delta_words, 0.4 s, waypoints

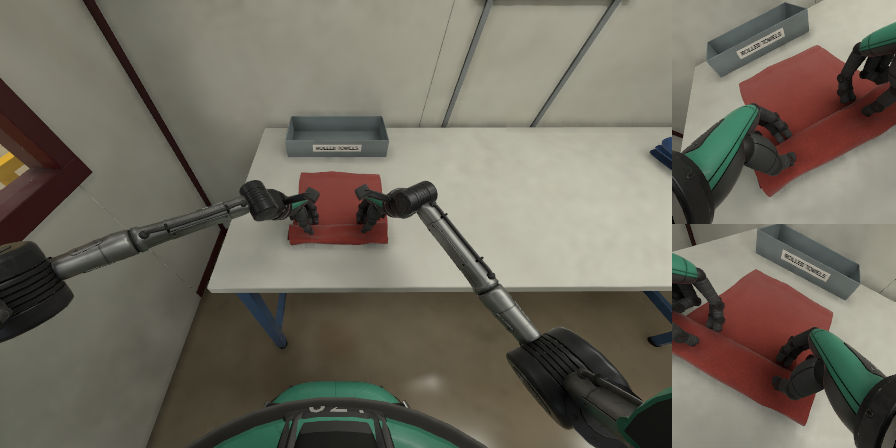R 77 513 425, -30 95 -8, -8 6 100, 23, tips 15 28 124, 24 66 125, 6 65 125, -10 40 66, -21 39 59. L -67 513 420, 31 95 -7, -9 -5 -99, 23, tips 15 -28 125, 24 -66 125, 6 -66 125, -10 -40 66, -21 -39 59. Base. Head 0 46. Camera 1340, 0 77 64, 100 0 0

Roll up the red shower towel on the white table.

R left 1 down 1 open 1t500500500i500500500m500500500r500500500l500500500 L right 1 down 1 open 1t500500500i500500500m500500500r500500500l501500499
